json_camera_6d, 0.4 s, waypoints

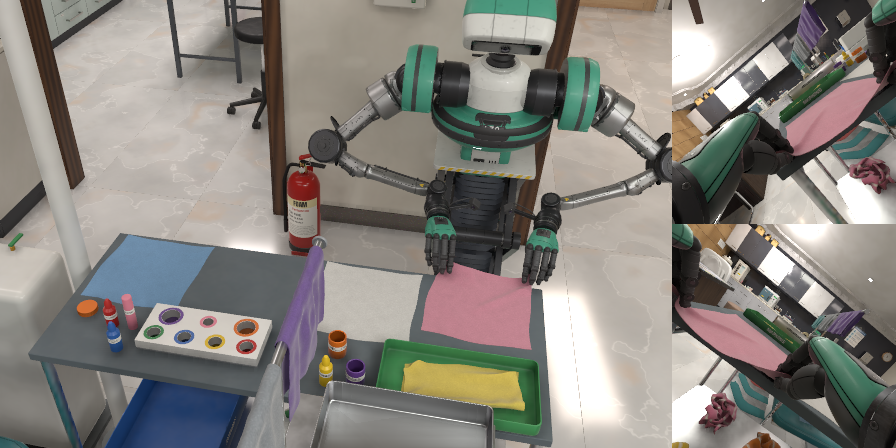R 280 111 1707, -2 100 -3, -1 -3 -100, 0, tips 15 40 125, 22 51 126, 4 51 127, -13 47 122, -28 49 109. L 477 135 1677, -23 97 -1, 28 7 96, 0, tips 14 -43 125, 21 -52 126, 4 -51 125, -13 -47 121, -27 -49 109. Base. Camera 1115, 1 -81 -59
{"right": {"position": [0.280, 0.111, 1.707], "rotation": [1.000, 0.020, -0.013, -0.012, -0.031, -0.999], "gripper": 0.000, "thumb": [0.015, 0.040, 0.125], "index": [0.022, 0.051, 0.126], "middle": [0.004, 0.051, 0.127], "ring": [-0.013, 0.047, 0.122], "little": [-0.028, 0.049, 0.109]}, "left": {"position": [0.477, 0.135, 1.677], "rotation": [-0.931, -0.216, 0.294, 0.285, 0.073, 0.956], "gripper": 0.000, "thumb": [0.014, -0.043, 0.125], "index": [0.021, -0.052, 0.126], "middle": [0.004, -0.051, 0.125], "ring": [-0.013, -0.047, 0.121], "little": [-0.027, -0.049, 0.109]}, "base": [0.000, 0.000, 0.000]}

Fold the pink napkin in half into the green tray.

{"right": {"position": [0.277, 0.103, 1.678], "rotation": [1.000, 0.019, -0.014, -0.014, -0.031, -0.999], "gripper": 0.000, "thumb": [0.017, 0.061, 0.117], "index": [0.021, 0.041, 0.122], "middle": [0.005, 0.042, 0.123], "ring": [-0.013, 0.047, 0.121], "little": [-0.027, 0.049, 0.109]}, "left": {"position": [0.473, 0.126, 1.649], "rotation": [-0.931, -0.216, 0.294, 0.285, 0.072, 0.956], "gripper": 0.000, "thumb": [0.017, -0.061, 0.117], "index": [0.020, -0.039, 0.121], "middle": [0.004, -0.046, 0.123], "ring": [-0.013, -0.047, 0.122], "little": [-0.027, -0.049, 0.109]}, "base": [0.000, 0.000, 0.000]}
